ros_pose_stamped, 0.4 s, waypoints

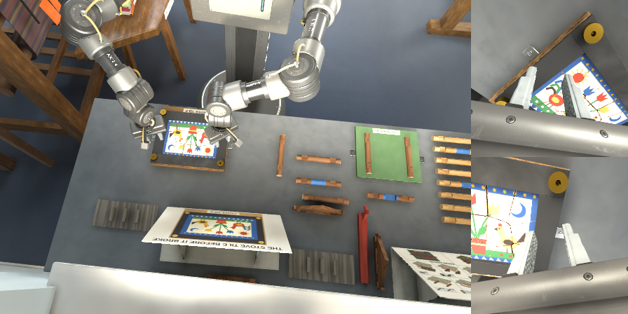R 560 -236 89, 0 0 -100, 48 -88 0, 36. L 521 14 88, 0 0 -100, 65 -76 0, 36. Base. Camera 976 147 1179, -35 -6 -94, -20 98 1
right_pose: {position: {x: 0.5604, y: -0.2365, z: 0.0895}, orientation: {x: 0.969, y: 0.246, z: -0.001, w: 0.001}}
right_gripper: {position: 0.0360}
left_pose: {position: {x: 0.5214, y: 0.0140, z: 0.0883}, orientation: {x: 0.937, y: 0.348, z: -0.001, w: 0.002}}
left_gripper: {position: 0.0359}
base: {forward: 0.0000, left: 0.0000, turn_left: 0.000}

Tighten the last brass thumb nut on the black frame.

right_pose: {position: {x: 0.5894, y: -0.2334, z: 0.0909}, orientation: {x: 0.809, y: 0.587, z: -0.001, w: 0.001}}
left_pose: {position: {x: 0.5470, y: 0.0162, z: 0.0894}, orientation: {x: 0.741, y: 0.672, z: -0.002, w: 0.001}}
